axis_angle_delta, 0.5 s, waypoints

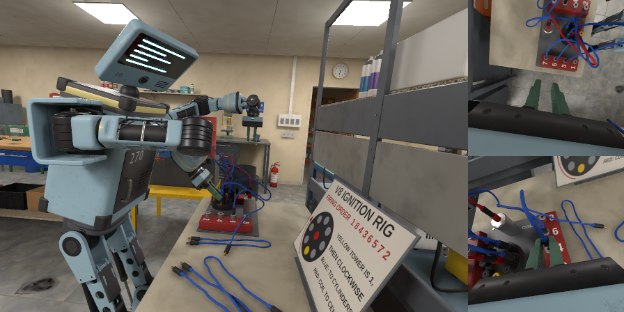R 400 39 138, 72 -1 -69, -2 -100 -1, 13. L 516 402 350, -1 -26 -96, -100 7 -1, 21. Base. Camera 512 -855 455, -7 98 -16, 100 8 5

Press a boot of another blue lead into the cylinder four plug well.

right position: -0.1 0.3 -2.6; rotation: 0.57 0.04 0.82 0.3; gripper: 0.0
left position: 0.0 0.0 0.0
base: 0.0 0.0 0.0
